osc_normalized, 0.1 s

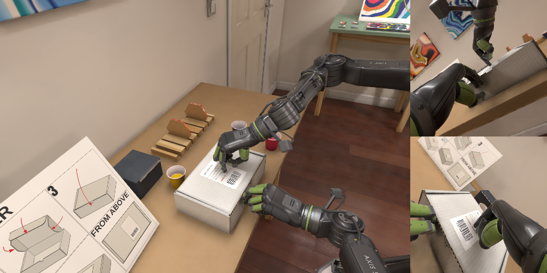R 604 26 86, 27 9 -96, 89 36 29, 0, tips 21 44 80, 18 46 123, 6 44 74, -10 40 67, -22 39 60. L 513 100 50, 73 -18 -67, -65 15 -75, 15, tips 15 -31 124, 24 -62 125, 6 -62 125, -10 -40 66, -21 -39 59. Base. Camera 473 565 614, 26 -76 -60, -96 -29 -5

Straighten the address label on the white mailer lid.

[-0.036, 0.006, 0.001, 0.002, -0.008, -0.037, 1.00, 0.000, 0.000, 0.000, 0.000, 0.000, 0.000, 0.000, 0.000, 0.000, 0.000, 0.000, 0.000, 0.000, 0.000, 0.000, 0.000, 0.000, 0.000, 0.000, 0.000, 0.000, 0.68, 0.000, 0.000, 0.000, 0.000, 0.000, 0.000, 0.000, 0.000, 0.000, 0.000, 0.000, 0.000, 0.000, 0.000, 0.000, 0.000, 0.000, 0.000]
